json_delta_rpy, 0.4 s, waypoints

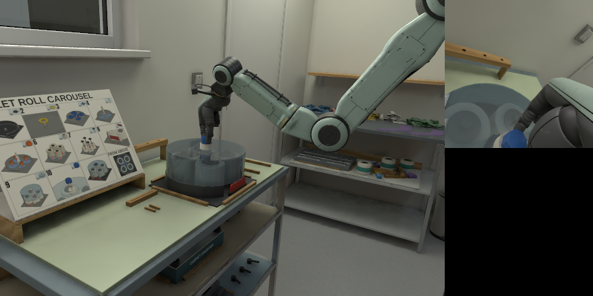R 701 72 1056, 1 1 -100, 80 -60 0, 16, tips 20 32 149, 21 79 151, 8 54 76, -13 51 68. Base. Camera 23 988 1342, 53 -80 -27, -82 -56 5

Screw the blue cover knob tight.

{"arm": {"position": {"x": -0.8, "y": 1.2, "z": 1.8}, "rotation": {"roll": -0.8, "pitch": 0.5, "yaw": -36.2}, "grip": 0.00, "thumb": {"thumb_x": 2.4, "thumb_y": 18.7, "thumb_z": -5.0}, "index": {"index_x": 2.7, "index_y": -19.3, "index_z": -5.5}, "middle": {"middle_x": 0.0, "middle_y": -0.8, "middle_z": 0.7}, "ring": {"ring_x": 0.1, "ring_y": -0.8, "ring_z": 0.5}}, "base": {"forward": -0.1, "left": 0.0, "turn_left": 0.0}}
